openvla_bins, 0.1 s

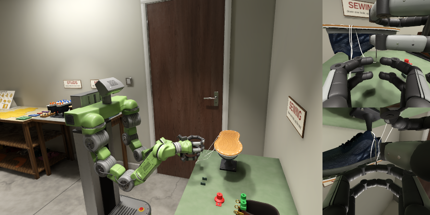R 233 191 1102, 92 -14 36, -38 -21 90, 0, tips 18 -5 131, 18 7 131, -18 6 131, -18 -5 131. L 215 265 1132, 82 10 -57, -57 23 -79, 12, tips 18 14 131, 18 -14 131, -18 -14 130, -18 14 131. Base. Camera 1444, -5 -97 -24

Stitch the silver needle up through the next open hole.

128 128 128 128 128 128 1 128 128 128 128 128 128 128 128 128 128 128 128 129 128 127 128 128 128 24 128 128 128 128 128 128 128 128 128 128 128 128 128 128 128
